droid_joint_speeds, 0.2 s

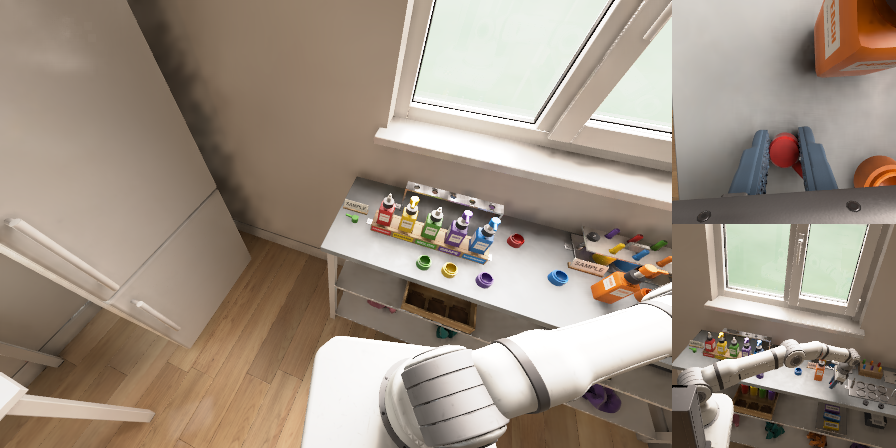R joints 69 76 38 8 79 -150, 342 -643 22, 5 26 -96, 98 -19 0, 23. Torso joints 526. Base. Camera -1 158 750, 61 7 -79, 12 -99 0

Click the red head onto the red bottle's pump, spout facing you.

[0.05, -0.57, 0.80, 0.19, -0.35, 0.70, 1.00, 0.000, 0.000, 0.000, 0.00]
